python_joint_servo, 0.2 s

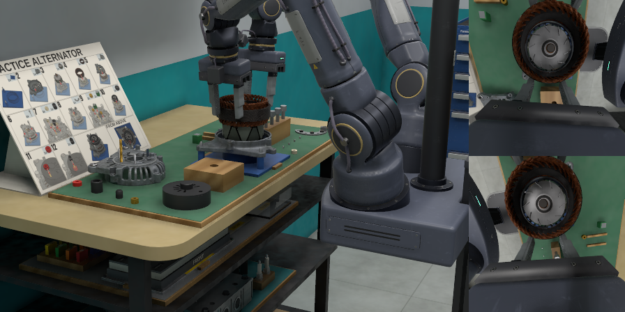R joints 11 31 49 101 -37 70 -34, 417 -64 147, 0 12 -99, 100 -7 -1, 51. L joints -15 25 11 99 -18 64 -60, 428 71 148, -2 -12 -99, -100 8 1, 51. Torso joints 498. Base. Camera -387 1596 547, 44 -85 -28, -89 -46 1
right.servo_j([0.191, 0.546, 0.855, 1.769, -0.641, 1.221, -0.596])
right.gripper.move(0.051)
left.servo_j([-0.259, 0.437, 0.194, 1.724, -0.315, 1.121, -1.055])
left.gripper.move(0.051)
torso.move(0.498)
base.move(0.000, 0.000, 0.000)

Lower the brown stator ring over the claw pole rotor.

right.servo_j([0.195, 0.572, 0.856, 1.796, -0.642, 1.137, -0.589])
right.gripper.move(0.050)
left.servo_j([-0.248, 0.459, 0.209, 1.753, -0.284, 1.044, -1.065])
left.gripper.move(0.050)
